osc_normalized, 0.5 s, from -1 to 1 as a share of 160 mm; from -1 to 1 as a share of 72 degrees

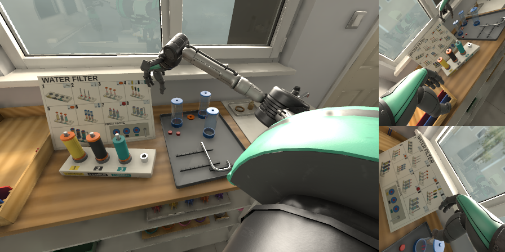R 596 -402 245, 16 -16 -97, 99 6 15, 52, tips 15 13 124, 24 80 126, 6 80 125, -10 40 66, -22 39 60. L 496 154 261, -1 -1 -100, -58 81 0, 50, tips 15 -14 124, 21 -79 125, 4 -79 125, -12 -80 122, -27 -82 109. Base. Head -45 37. Camera 93 -62 542, 52 -57 -64, -71 -70 5

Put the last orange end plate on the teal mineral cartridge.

[0.017, -0.694, -0.178, -0.024, -0.069, -0.275, -0.08, 0.000, 0.000, 0.000, 0.000, 0.000, 0.000, 0.000, 0.000, 0.000, 0.000, 0.000, 0.000, 0.000, 0.000, 0.000, 0.000, 0.000, 0.000, 0.000, 0.000, 0.000, -0.05, 0.000, 0.000, 0.000, 0.000, 0.000, 0.000, 0.000, 0.000, 0.000, 0.000, 0.000, 0.000, 0.000, 0.000, 0.000, 0.000, 0.000, 0.000, 0.000, 0.000]
